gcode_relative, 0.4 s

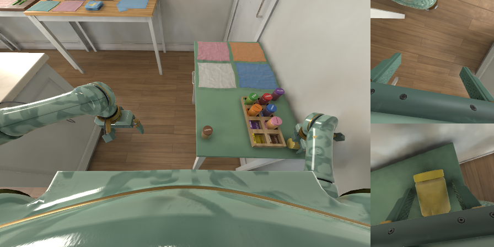R 303 -556 843, -4 -34 -94, -99 12 0, 72. L 321 242 964, 0 0 -100, -1 100 0, 110. Base. Head 0 62. Camera 106 0 1434, 47 0 -88, 0 -100 0

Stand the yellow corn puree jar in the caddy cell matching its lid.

T1 G91 G1 X-0.5 Y-0.1 Z0.6 A0.0 B0.0 C0.0 S38.4
